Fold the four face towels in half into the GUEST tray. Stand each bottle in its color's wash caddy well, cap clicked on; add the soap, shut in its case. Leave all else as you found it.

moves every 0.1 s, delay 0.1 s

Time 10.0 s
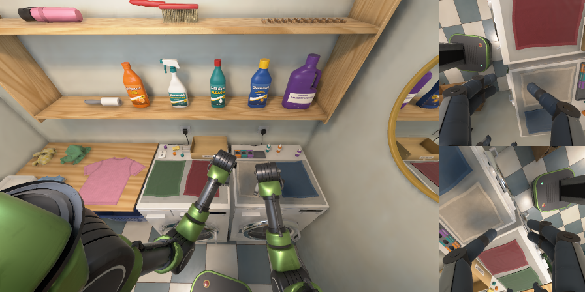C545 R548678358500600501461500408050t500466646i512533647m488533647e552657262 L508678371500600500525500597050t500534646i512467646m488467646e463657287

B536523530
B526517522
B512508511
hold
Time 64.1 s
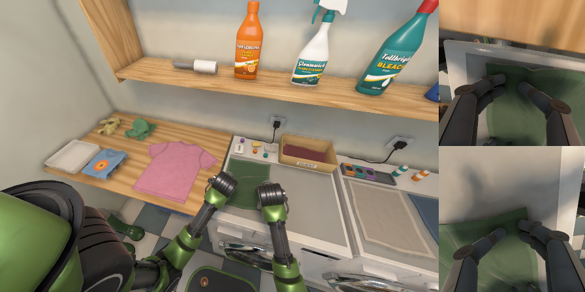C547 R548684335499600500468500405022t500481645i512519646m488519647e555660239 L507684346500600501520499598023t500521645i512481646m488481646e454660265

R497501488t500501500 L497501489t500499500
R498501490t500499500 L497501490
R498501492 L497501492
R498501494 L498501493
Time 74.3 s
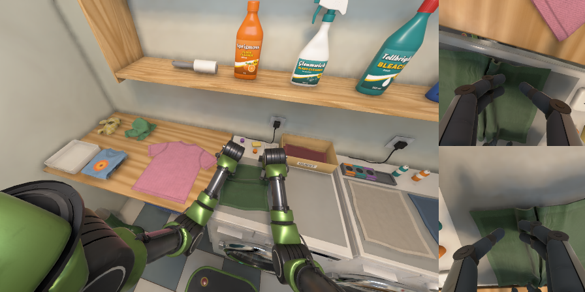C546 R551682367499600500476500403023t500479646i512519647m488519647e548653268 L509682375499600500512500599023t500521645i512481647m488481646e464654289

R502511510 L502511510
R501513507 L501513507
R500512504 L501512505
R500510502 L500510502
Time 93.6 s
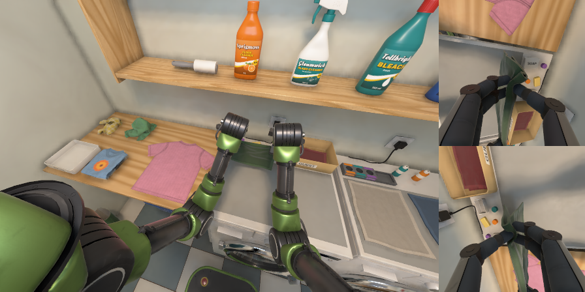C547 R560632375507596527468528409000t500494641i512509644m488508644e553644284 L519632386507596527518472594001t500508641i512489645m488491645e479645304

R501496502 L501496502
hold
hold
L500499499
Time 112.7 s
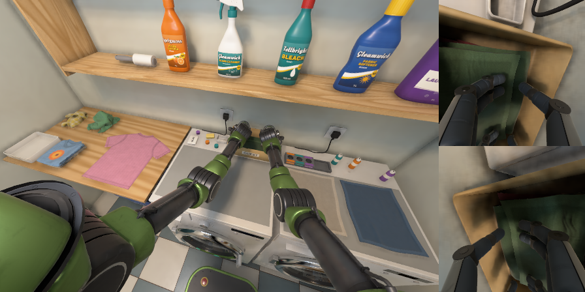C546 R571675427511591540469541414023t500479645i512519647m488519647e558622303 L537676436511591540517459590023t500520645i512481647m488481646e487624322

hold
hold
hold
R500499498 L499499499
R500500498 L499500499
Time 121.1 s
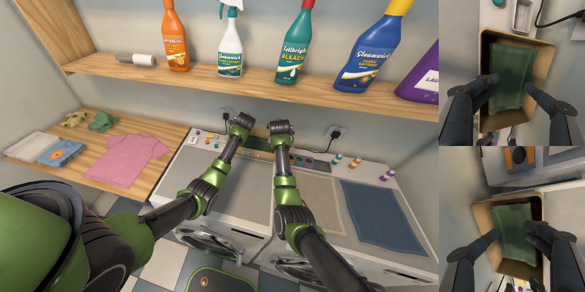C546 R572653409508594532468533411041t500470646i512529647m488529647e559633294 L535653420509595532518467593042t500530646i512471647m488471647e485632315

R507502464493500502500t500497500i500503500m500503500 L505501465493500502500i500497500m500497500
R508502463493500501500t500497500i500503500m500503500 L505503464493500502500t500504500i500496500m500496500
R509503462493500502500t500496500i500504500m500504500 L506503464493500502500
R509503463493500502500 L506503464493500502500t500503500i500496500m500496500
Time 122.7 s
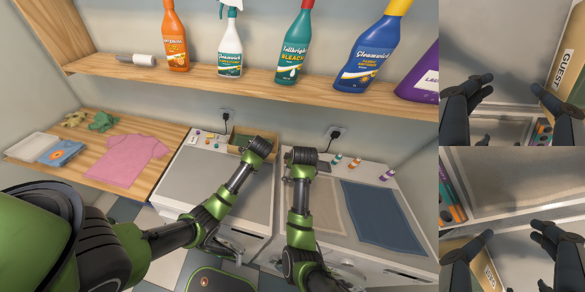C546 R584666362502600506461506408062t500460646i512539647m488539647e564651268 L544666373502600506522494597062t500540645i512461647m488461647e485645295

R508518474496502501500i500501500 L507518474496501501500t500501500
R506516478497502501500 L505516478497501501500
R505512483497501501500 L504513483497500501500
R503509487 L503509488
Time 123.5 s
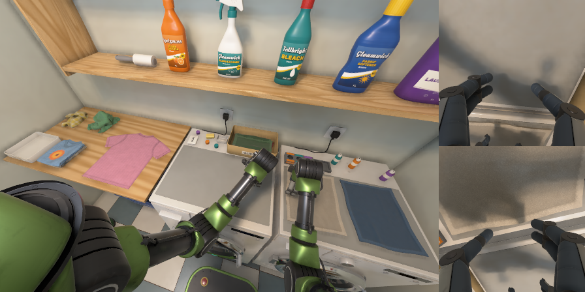C547 R586677348500600500458500409064t500459646i512540646m488540647e562657256 L546677360500600500523500597064t500541645i512460647m488460647e483650287

hold
hold
hold
R498499500 L499500500
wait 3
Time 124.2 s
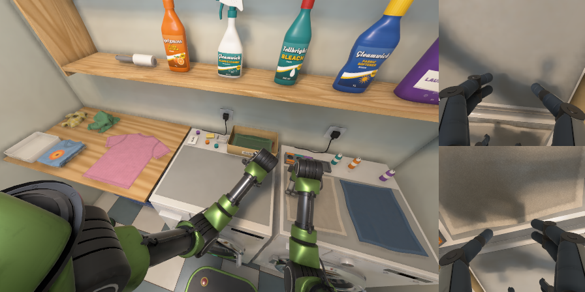C546 R587674351500600500459500409064t500459646i512540646m488540647e564655258 L547674363500600500523500597064t500541645i512460647m488460647e484648289

B500499500
B500493500
B500481499
B500467499
B500455499
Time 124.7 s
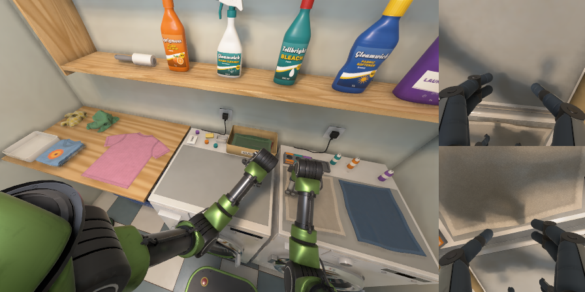C547 R589676347501600500458500409064t500459646i512540646m488540647e569657254 L550677359501600500524500597064t500541645i512460647m488460647e490650285

B500446499
B500441499
B500441499
B499444499
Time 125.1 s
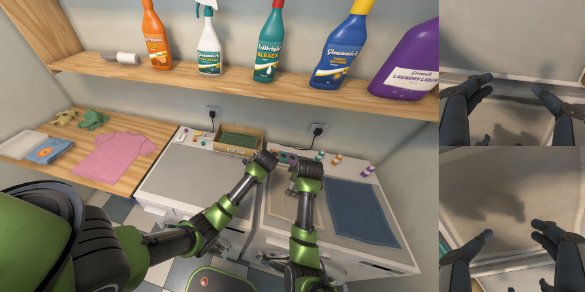C547 R588673348500600500459500409064t500459646i512540646m488540647e565654256 L548674360500600500522500597064t500541645i512460647m488460647e486647286

B499451499
B500461499
B500473499
B500487499
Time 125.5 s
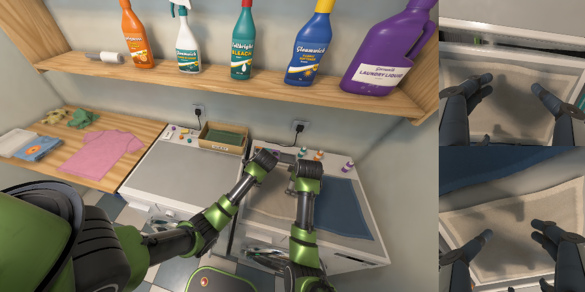C546 R589675346499600500458500409064t500459646i512540646m488540647e564656254 L549675359500600500524500597064t500541645i512460647m488460647e485649286

hold
hold
hold
hold
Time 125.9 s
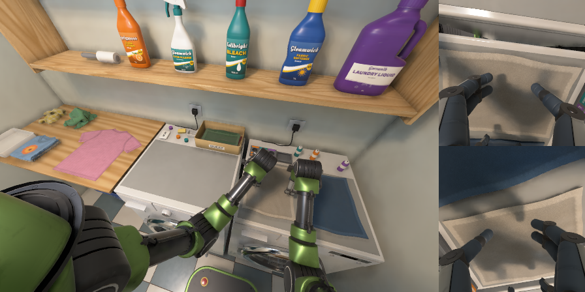C547 R583673350500600500458500409064t500459646i512540646m488540647e559654258 L543673362500600500524500597064t500541645i512460647m488460647e480647289

hold
hold
hold
hold
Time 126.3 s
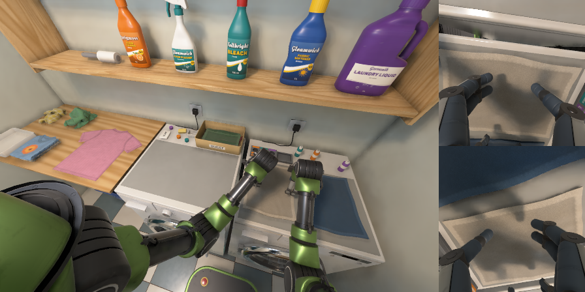C547 R580676351500600500458500409064t500459646i512540646m488540647e555656258 L541676363500600500524500597064t500541645i512460647m488460647e476649290

R498501500 L498501500
R499504501 L498504500
R499508501 L498508500
R499511502 L498511500
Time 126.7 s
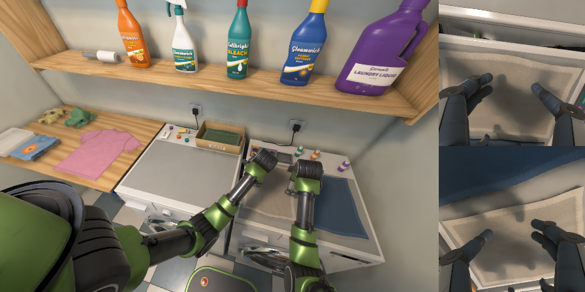C547 R580676351500600500458500409064t500459646i512540646m488540647e556656258 L541676363500600500524500597064t500541645i512460647m488460647e477649290

R498512502 L498512500
R498512502 L498511500
R498511502 L498510500500499500500
R499510501 L498509500
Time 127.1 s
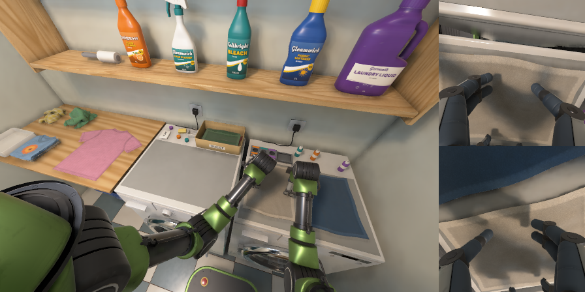C547 R580680352500600500458500409064t500459646i512540646m488540647e555657258 L540681363500600500524500597064t500541645i512460647m488460647e475650290

R499509500500499500500 L499508499
R500507500 L499507499
R500506500 L499506499
R500505499 L499506499
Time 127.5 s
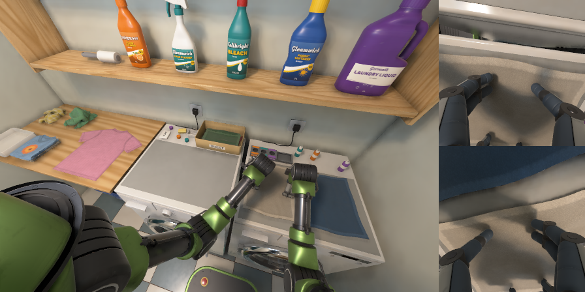C547 R580684352500600500459500409064t500459646i512540646m488540647e555657257 L540684363500600500523500597064t500541645i512460647m488460647e475651289

R499504499
L499503499
Rt500499500
Rt500501500i500499500m500499500
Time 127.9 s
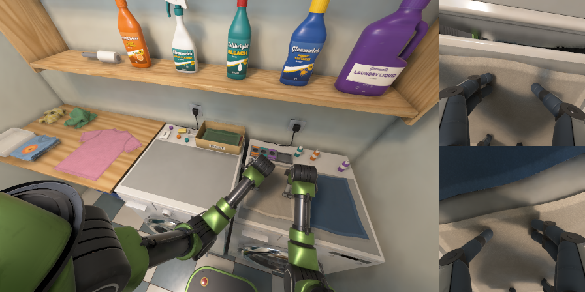C547 R580685353500600500459500409064t500459646i512540646m488540647e555657256 L540685364500600500523500597064t500541645i512460647m488460647e475651289

Rt500507499i500495500m500495500 Lt500493499i500505499m500505499
Rt500513498i500490499m500490499 Lt500487498i500510499m500510499
Rt500517496i500487498m500487498 Lt500482497i500514498m500514498
Rt500517497i500485498m500485498 Lt500482496i500516498m500515498
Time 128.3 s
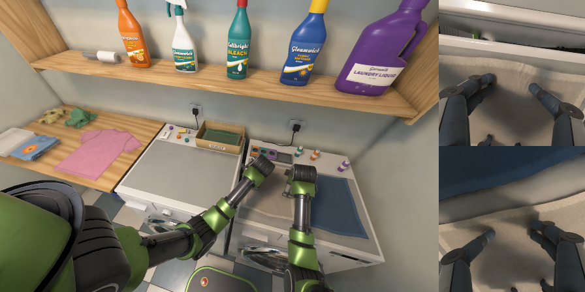C547 R580685353500600500459500409047t500469644i512533646m488534646e555657257 L540685364500600500523500597048t500531644i512465646m488467646e475651289

Rt500510499 Lt500488498i500514498m500512499
Rt500504500i500494500 Li500509499
Rt500498501i500499500m500498500 Lt500502501i500503500m500501500
Rt500492502i500505501m500504501 Lt500509503i500495501m500494501
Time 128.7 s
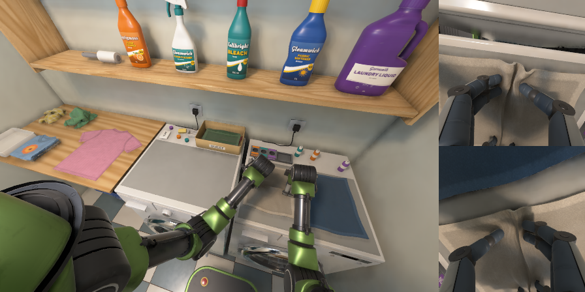C547 R580686353500600500459500409029t500478643i512524645m488526645e555657257 L540686364500600500523500597027t500520642i512476645m488477645e475651289

Rt500488503i500508502m500507502 Lt500513504i500491502m500490502
Ri500509502m500508502 Lt500512503i500491502m500490502
Rt500491501i500508501m500508501 Lt500510502i500491502m500491502
Rt500494501i500507501m500507501 Lt500509501i500492501m500492501
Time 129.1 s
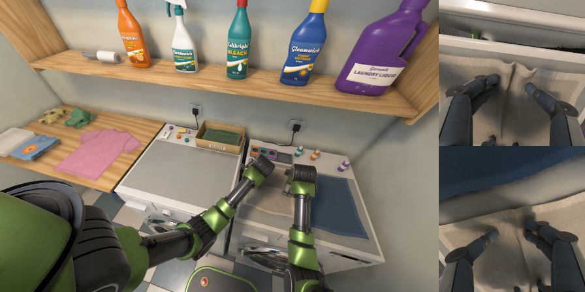C547 R580685353500600500459500409045t500468645i512530646m488530646e555657257 L540685364500600500523500597045t500532646i512470646m488470646e475651289

Rt500495501i500506501m500506501 Li500493501m500493501
Rt500499500i500502500m500502500 Lt500501500i500498501m500498501
Rt500508498i500494499m500494499 Lt500491498i500506499m500506499
Rt500517496i500488498m500488498 Lt500481495i500513497m500513497
Rt500524493i500482496m500482496 Lt500473492i500520495m500520495
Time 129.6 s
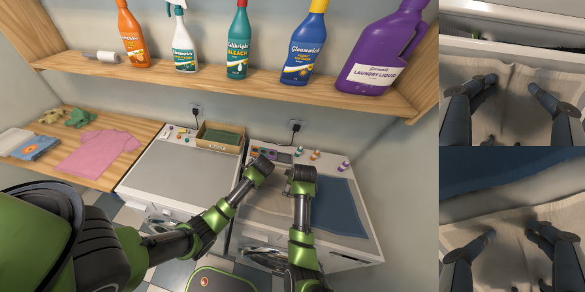C547 R580685353500600500459500409049t500466645i512533646m488532646e555657257 L540685364500600500523500597050t500535646i512468647m488468647e475651289

Rt500524492i500480495m500480495 Lt500477492i500520495m500519495
Rt500515496i500485497 Lt500487496i500513497m500513497
Rt500505500i500493499m500493499 Lt500497501i500506500m500505500
Rt500496503i500501501m500501501 Lt500505504i500499502m500498502
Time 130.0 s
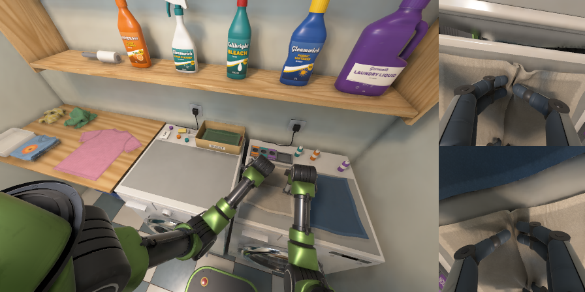C547 R580686353500600500459500409004t500492638i512513642m488513642e555657256 L540686364500600500523500597004t500508638i512487642m488487642e474651289

Rt500487506i500509504m500509504 Lt500512506i500491504m500491504
Rt500482506i500513504m500513504 Lt500517506i500487504m500488504
Ri500512503m500512503 Lt500516505m500489503
Rt500491502i500509502 Lt500513503i500491502m500492502
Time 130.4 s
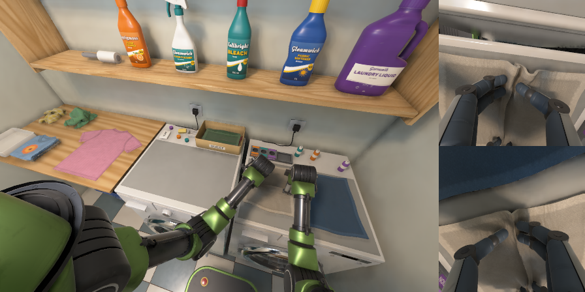C547 R580686353500600500459500409018t500482643i512517645m488518645e555657256 L540686364500600500523500597019t500518644i512482645m488482645e474651289

Rt500494501i500508501m500507501 Lt500510501i500492501m500493501
Rt500495501m500505502 Lt500508501i500493501m500494501
Rt500498501i500503501m500503501 Lt500502500i500498500m500498500
Rt500506498i500495499m500496499 Lt500492498i500505499m500505499
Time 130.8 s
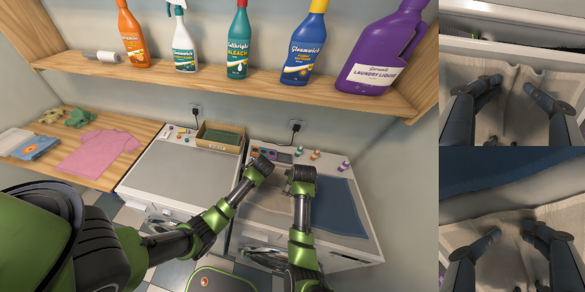C547 R580685353500600500459500409034t500474645i512525646m488525646e555657257 L540685364500600500523500597037t500529646i512475646m488475646e475651289

Rt500515495i500488497m500489497 Lt500482495i500513497m500512497
Rt500522492i500483495m500484495 Lt500473490i500520494m500520494
Rt500521491i500483494m500483494 Lt500472487i500523492m500522492
Rt500516493i500485495m500485495 Lt500482492i500517494m500516494
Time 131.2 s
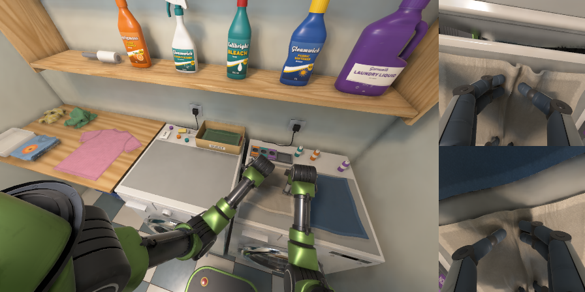C547 R580686353500600500459500409014t500486642i512516644m488517644e555657257 L540686364500600500523500597013t500514642i512484644m488484644e475651289

Rt500488507i500507505m500506505 Lt500493498i500508498m500509498
Rt500481510i500512507m500511507 Lt500498502i500505500m500504500
Rt500484509i500511506 Lt500497501i500506499m500505499
Rt500500501i500500501m500500501 Lt500495499i500507498m500506498
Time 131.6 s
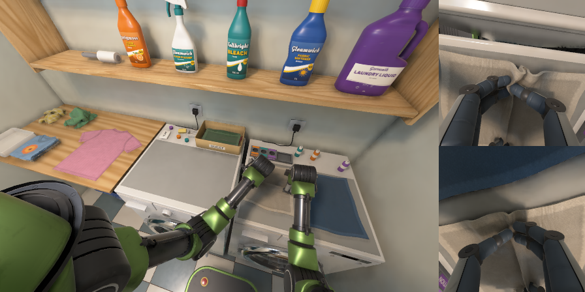C547 R580685353500600500459500409008t500488643i512513645m488513645e555657256 L540686363500600500523500597000t500506639i512490643m488491643e474651289

Rt500512495i500492497m500493497 Lt500492497i500510497m500510497
Rt500523489i500483493m500484493 Lt500483490i500518491m500517492
Rt500530482i500476488m500476488 Lt500480488i500520490m500520490
Rt500523486i500480490 Lt500479488i500521490
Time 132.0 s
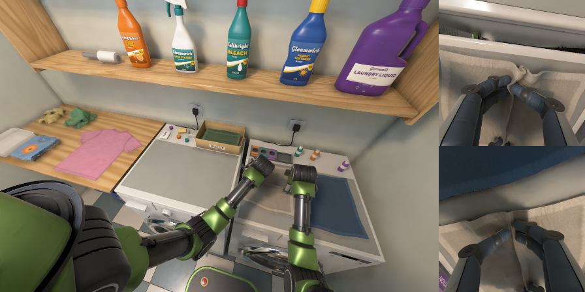C547 R580685353500600500459500409000t500493641i512509644m488510644e555657256 L540686364500600500523500597000t500506640i512491644m488492644e475651289

Rm500480490
Lm500519490
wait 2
R499498499 L499498500i500521489
R499496499 L499496500
R499492499 L499493499
R499490500 L498490499m500520490
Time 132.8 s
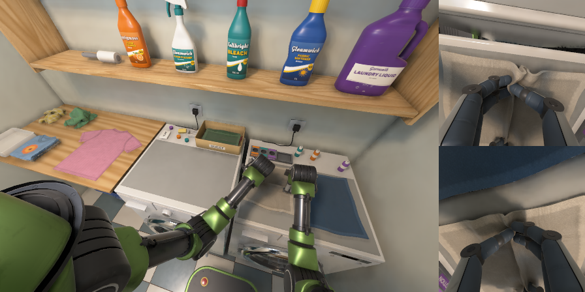C547 R580685352500600500459500409000t500495641i512507644m488509644e555657256 L540685364500600500523500597000t500506640i512491644m488492644e475651289

R499487499 L498487499
R499485499 L498485500
R498482499 L498482500t500479487
R498481499 L498480500
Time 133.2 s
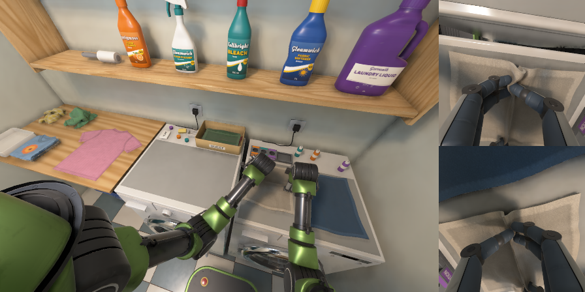C547 R579681352500600500459500409000t500495641i512507644m488509644e555656258 L539681363500600500523500597000t500506640i512491645m488493644e475650290

R498479499 L498478500
R498477500 L498477500
R498475500500501499500 L497476499
R497474500 L497475499
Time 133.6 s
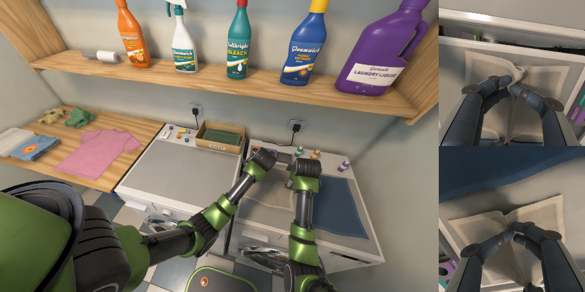C547 R579674352500600500459500409000t500495641i512507644m488509644e556655261 L539673364500600500523500597000t500506640i512491644m488493644e477649291

R497474499 L497474500501500500500
R497474500501500500500 L497474500
R497474500 L496474500501500499500
R496475500501501500500 L496474500501500499500
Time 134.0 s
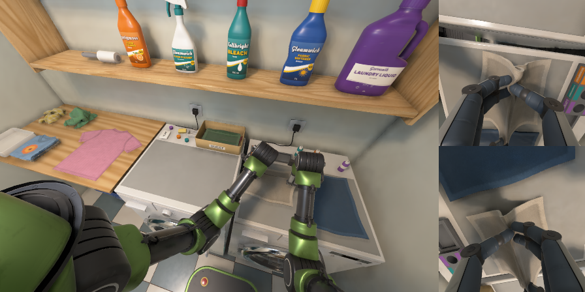C547 R578666353501600501458501409000t500495641i512507644m488509644e556654264 L538666364500600501523499597000t500506640i512491644m488493644e478648292

R496474501 L496474501
R496474501501501500500 L496475501501500500500
R496475501 L496475501
R495476501501500499500 L495476501501500500500
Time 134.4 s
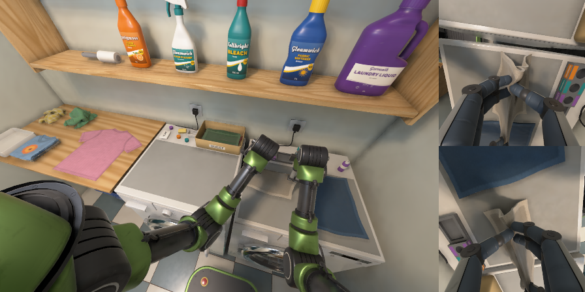C547 R577657353501600502457502410000t500495641i512507644m488509644e556653268 L537657364501600502523498597000t500506640i512491644m488493644e479646295

R495478501501500499500 L495477501502500500500
R494478501502500499500 L494479501502500500500
R494479502504500499500 L493480502503500499500
R492480503505499499500 L492481503504499498500
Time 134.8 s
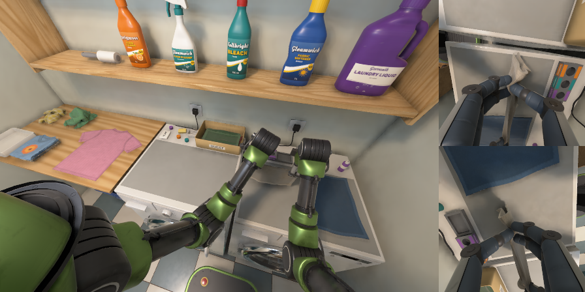C547 R576649354501600503457503410000t500495641i512507644m488509644e556651272 L536649365501600504523496597000t500506640i512492644m488493644e481645296

R491481505506499498500 L490481505506499498500
R489481507506498498500 L489481507506499498500
R487482509506498498500 L487482509506499499500
R486483510506498498500 L486483511506499499500
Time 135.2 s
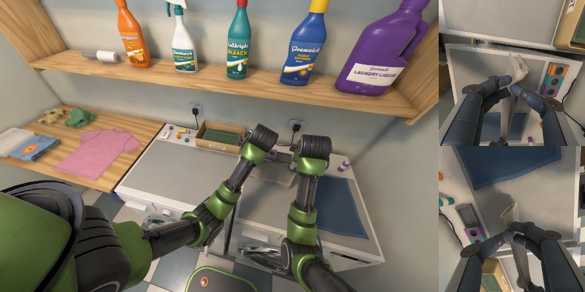C547 R573643356503599510458510410000t500495641i512507644m488509644e555650274 L533643367503600509522490597000t500506640i512492644m488493644e481644297

R485484512506499498500 L485483512506499498500
R484484514506499498500 L483484514507499498500
R483484515506499498500 L482484515507499498500
R482484516506498498500 L481485516506500498500
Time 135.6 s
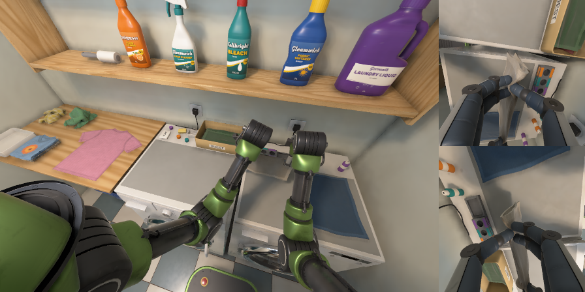C547 R568637360505598517460517410000t500495641i512507643m488508644e553648276 L529637371505599516521483596000t500506640i512492644m488493644e479644299

R482486516506498498500 L481486516506500498500
R482487516506498498500 L482487516505499499500
R483489515505499499500 L484489515505499499500
R485490514504499499500 L485491514505499499500
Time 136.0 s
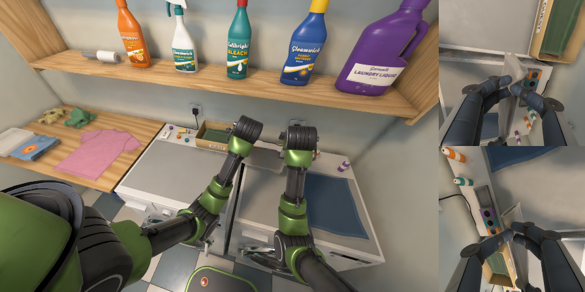C547 R563633366507597523463524410000t500494641i512507643m488508644e550646279 L523633377507597523520476595000t500506640i512492644m488493644e477644301

R487492512504499499500 L487492512504500499500
R489493510 L488493510503500499500
R491495507503500499500 L490495507503500499500
R493496505 L493496505
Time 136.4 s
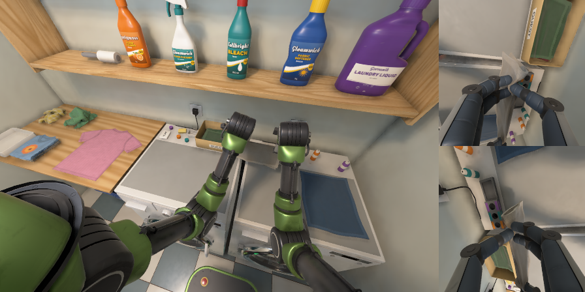C547 R558630371508596528464529411000t500494641i512507643m488508644e548645282 L518630382508596528519471594000t500506640i512492644m488493644e475644302

L495498503
L498498501
hold
hold
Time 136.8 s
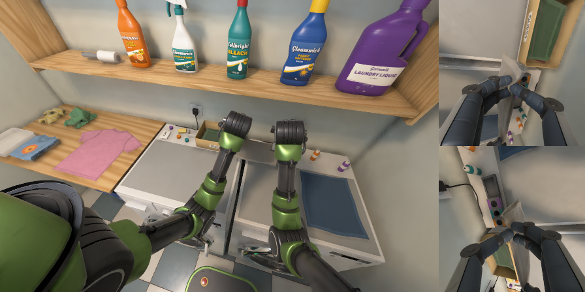C547 R556629373509595529464530412000t500494641i512507643m488508644e547644283 L516629384509595529519469593000t500506640i512492644m488493644e474644303

hold
hold
hold
hold
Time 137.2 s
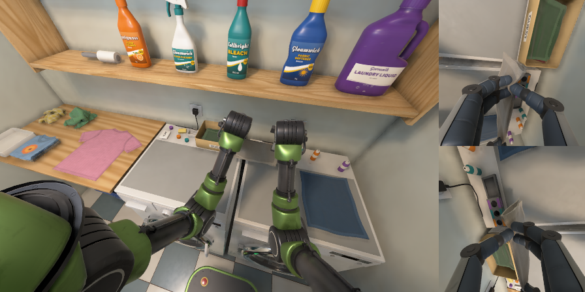C547 R556629373509595529464530412000t500494641i512507643m488508644e547644283 L516629384509595529519469593000t500506640i512492644m488493644e474644303

hold
hold
hold
hold
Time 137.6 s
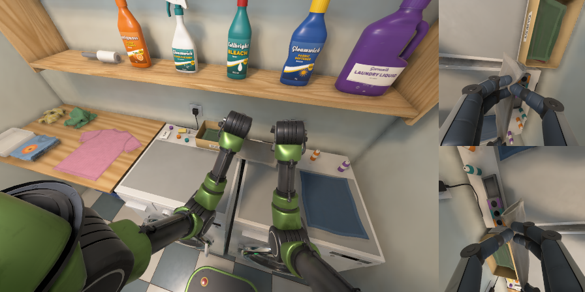C547 R556629373509595529464530412000t500494641i512507643m488508644e547644282 L516629384509595529519469593000t500506640i512492644m488493644e474644303

hold
hold
hold
hold
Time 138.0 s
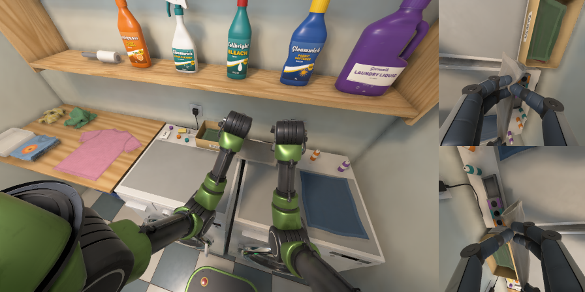C547 R556629373509595529464530412000t500494641i512507643m488508644e547644283 L516629384509595529519469593000t500506640i512492644m488493644e474644303

hold
hold
hold
B500506500
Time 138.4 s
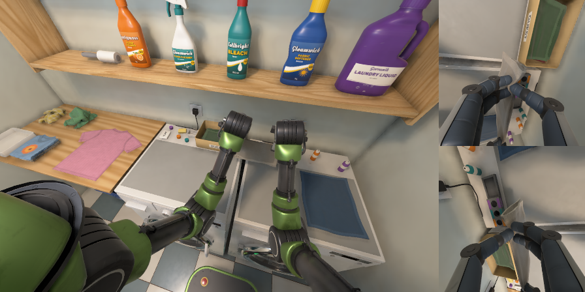C547 R556629373509595529464530412000t500494641i512507643m488508644e547644283 L516629384509595529519469593000t500506640i512492644m488493644e474644303

B500517500
B501532500
B501544501
B501554502
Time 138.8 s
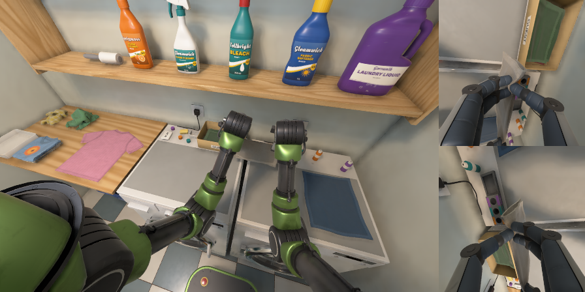C547 R553629374508595529464530412000t500494641i512507643m488508644e542644284 L513629385508595530519469593000t500506640i512492644m488493644e470644304

R496499500 B501559502
B502561501
B502558501
B501552501
